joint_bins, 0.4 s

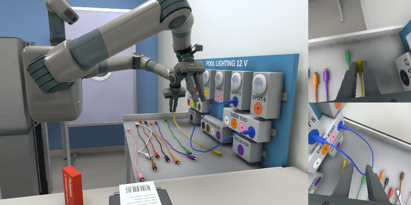R joints 119 19 -115 98 -82 97 -34, 625 -177 244, 15 -47 -87, -96 -27 -2, 29. L joints 100 33 -111 95 -102 97 -32, 661 313 92, 8 49 -87, 100 -6 6, 14. Torso joints 645. Base. Camera 259 -982 388, 21 96 -18, 98 -21 0

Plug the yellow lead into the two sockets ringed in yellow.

105 122 119 121 112 114 143 58 127 131 128 113 136 135 126 0 128 128 128 128
